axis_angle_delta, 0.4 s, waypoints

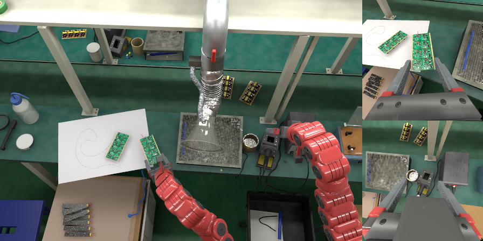R 730 -73 242, 48 12 -87, 3 -99 -12, 80. L 660 400 70, 70 36 -62, 46 -89 0, 60. Camera 161 217 1320, 48 6 -87, 8 -100 -3

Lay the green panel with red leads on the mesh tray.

right position: 0.0 0.0 0.0
left position: 1.9 -8.2 0.7; rotation: 0.07 -0.22 -0.97 27.5; gripper: 5.5
